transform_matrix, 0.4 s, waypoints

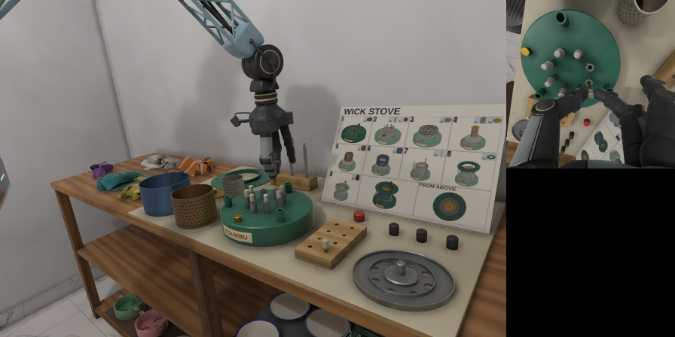R 768 46 157, 2 2 -100, 77 64 3, 6, tips 0 -16 175, 30 95 176, 0 14 178, -30 97 176. Camera 294 -673 419, 47 83 -28, 85 -52 -12
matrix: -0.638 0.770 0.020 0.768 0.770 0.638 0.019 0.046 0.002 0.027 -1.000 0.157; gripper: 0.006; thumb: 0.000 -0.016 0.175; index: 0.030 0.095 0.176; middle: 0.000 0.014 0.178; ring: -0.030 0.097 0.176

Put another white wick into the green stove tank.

matrix: -0.642 0.766 0.031 0.768 0.767 0.642 0.023 0.045 -0.002 0.038 -0.999 0.150; gripper: 0.000; thumb: 0.000 -0.004 0.170; middle: 0.000 -0.005 0.169
